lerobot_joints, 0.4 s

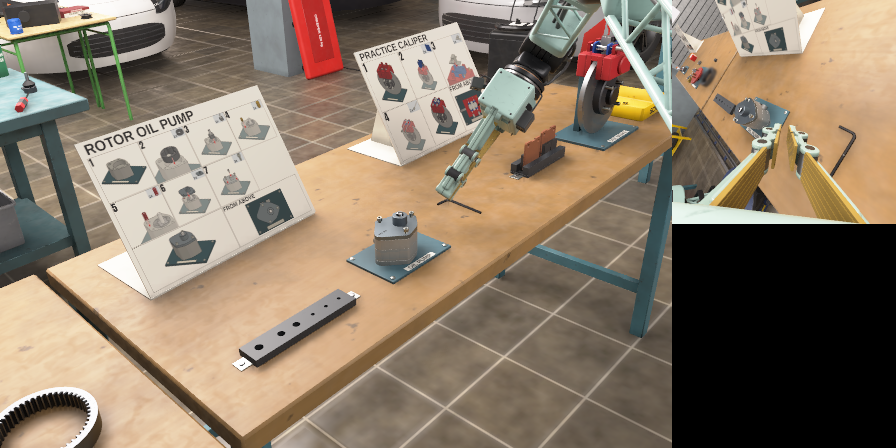R joints 49 73 49 35 87 102, 786 -568 86, 18 67 -72, 37 -72 -58, 14. Torso joints 164. Base. Camera 60 378 644, 66 -58 -47, -68 -73 -6
{"j1.pos": 48.8, "j2.pos": 72.7, "j3.pos": 49.4, "j4.pos": 35.1, "j5.pos": 86.9, "j6.pos": 102.0, "grip.pos": 8, "t1.pos": 164.3, "forward.pos": 0.0, "left.pos": 0.0, "turn_left.pos": 0.0}

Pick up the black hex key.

{"j1.pos": 43.7, "j2.pos": 69.8, "j3.pos": 49.7, "j4.pos": 16.3, "j5.pos": 74.3, "j6.pos": 122.7, "grip.pos": 8, "t1.pos": 164.4, "forward.pos": 0.0, "left.pos": 0.1, "turn_left.pos": 0.0}
